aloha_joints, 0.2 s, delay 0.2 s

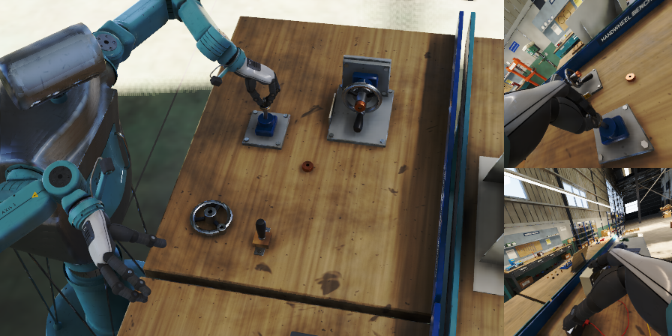R joints 23 114 24 132 60 -90 143, 450 -427 440, 87 -2 -49, 8 -98 18, 96, tips 15 -12 123, 21 106 124, 4 106 125. L joints 73 77 -60 133 52 -82 69, 462 330 119, 5 0 -100, -97 -24 -5, 5, tips 15 -38 125, 21 -58 126, 4 -58 125. Torso joints 266. Base. Camera 852 -1076 1507, -20 63 -75, 97 22 -7
[1.267, 1.347, -1.045, 2.328, 0.906, -1.424, 1.212, 0.05, 0.015, -0.038, 0.125, 0.021, -0.058, 0.126, 0.004, -0.058, 0.125, 0.406, 1.986, 0.418, 2.309, 1.055, -1.576, 2.492, 1.00, 0.015, -0.012, 0.123, 0.021, 0.106, 0.124, 0.004, 0.106, 0.125, 0.266, 0.000, 0.000, 0.000]

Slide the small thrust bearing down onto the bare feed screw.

[1.227, 1.350, -1.073, 2.322, 0.869, -1.392, 1.225, 0.12, 0.014, -0.034, 0.123, 0.021, -0.061, 0.125, 0.004, -0.063, 0.125, 0.398, 1.995, 0.424, 2.306, 1.059, -1.573, 2.496, 1.00, 0.015, -0.012, 0.123, 0.021, 0.106, 0.124, 0.004, 0.106, 0.125, 0.265, 0.000, 0.000, 0.000]
